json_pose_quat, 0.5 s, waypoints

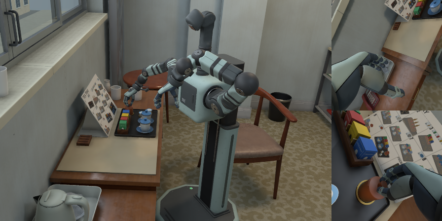R 165 -675 706, 8 5 -100, 100 1 8, 10, tips 13 27 104, 20 50 105, 5 49 105, -9 36 47. L 333 157 1075, -12 13 -98, -64 75 18, 70, tips 13 2 105, 17 -81 105, 3 -81 105, -11 -81 102. Base. Camera 1013 1326 1678, -45 -79 -42, -88 48 4
{"right": {"position": [0.165, -0.675, 0.706], "rotation": [0.010, 0.702, 0.711, 0.048], "gripper": 0.010, "thumb": [0.013, 0.027, 0.104], "index": [0.020, 0.050, 0.105], "middle": [0.005, 0.049, 0.105], "ring": [-0.009, 0.036, 0.047]}, "left": {"position": [0.333, 0.157, 1.075], "rotation": [0.032, 0.343, -0.935, -0.082], "gripper": 0.070, "thumb": [0.013, 0.002, 0.105], "index": [0.017, -0.081, 0.105], "middle": [0.003, -0.081, 0.105], "ring": [-0.011, -0.081, 0.102]}, "base": [0.000, 0.000, 0.000]}

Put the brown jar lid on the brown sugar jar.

{"right": {"rotation": [0.009, 0.702, 0.711, 0.049], "gripper": 0.016, "thumb": [0.012, 0.023, 0.104], "index": [0.020, 0.054, 0.105], "middle": [0.005, 0.054, 0.105]}, "left": {"rotation": [0.033, 0.342, -0.935, -0.082], "gripper": 0.071, "thumb": [0.012, 0.003, 0.105], "middle": [0.004, -0.081, 0.105], "ring": [-0.010, -0.081, 0.102]}}
